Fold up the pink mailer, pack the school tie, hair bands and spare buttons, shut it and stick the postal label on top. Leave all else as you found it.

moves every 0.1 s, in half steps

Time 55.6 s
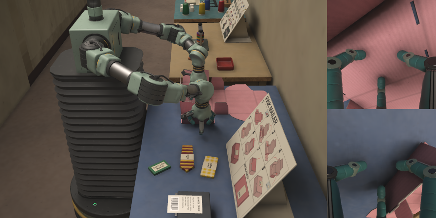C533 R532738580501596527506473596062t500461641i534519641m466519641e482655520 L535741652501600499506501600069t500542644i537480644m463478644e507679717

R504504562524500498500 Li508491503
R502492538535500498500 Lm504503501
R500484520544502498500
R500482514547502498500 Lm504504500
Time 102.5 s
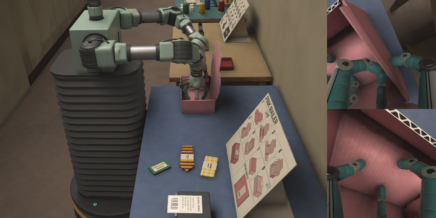C533 R532741642500600501503499600068t500458644i536521644m464521644e510647584 L537735673500600500503500600010t500525634i506497627m493497627e506659734

L500512511t500480487i482509489m518509488
L500512511m518509487
Rm494502502 L500512511t500485491i483509488m517508488
Rt500502501 L500514511501500501500t500488493i486508489m515508489
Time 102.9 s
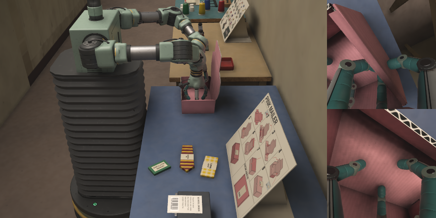C533 R532741641500600501503499600068t500458644i536521644m464521644e510647584 L538736675500600500503500600005t500519631i505497630m494497630e506659735

L500516514t500491495i488507491m513506491
L500518517t500494497i490506493m510506493
L500518517t500496498i492505494m509505494
Ri504503502m494501501 Lt500498500i493505495m508505495
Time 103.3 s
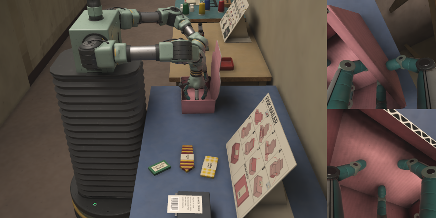C533 R532741641500600501502499600068t500459644i536522644m464522645e510647584 L538737675500600500504500600005t500517629i505495631m494496631e505660735

Rt500501500 Lm507505495
Li494506495
Ri504502502 Lt500499500m506505495
Li494505496
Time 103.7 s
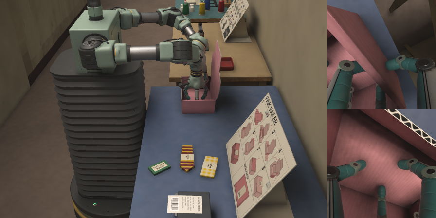C533 R532741641500600501503499600068t500459644i536522644m464522644e510647584 L538738676500600500504500600006t500517630i506495631m494495632e505660735

Rm494500501 Lt500500501m505505496
Lt500498500i493506496m507506496
R496516496t500496503i508503503m491502503
R493480496t500492503i512505503m488503503
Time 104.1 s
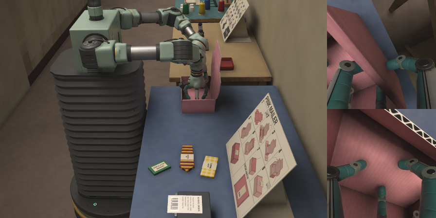C533 R532741642500600502502498600068t500460644i536523645m462522645e510647584 L538738676500600500503500600005t500517631i505495632m494495632e505660735

R490438496t500490504i513505504m487504503 Lt500499500i494505496m506505496
R486400500500492500500t500491502i512504502m489504502 Li495505497m505505497
R479380507499482499500t500498500i500499500m501501500 Lt500499500i495504497m504503497
R470402510499470499500i495497499m506499499 Lt500499500i496503497
